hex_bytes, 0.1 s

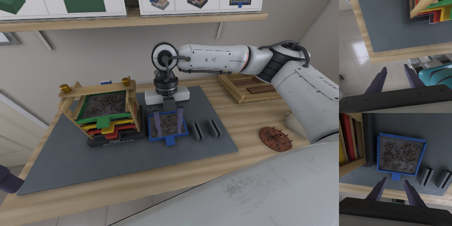R 0 372 227, 5 97 -24, 98 0 19, 62. L -366 281 32, 5 97 -22, 98 -1 20, 62. Base. Camera 452, 0 76 65, 100 0 0

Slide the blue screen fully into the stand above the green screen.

80080080080080080083A7C07AA812800800800839800800800
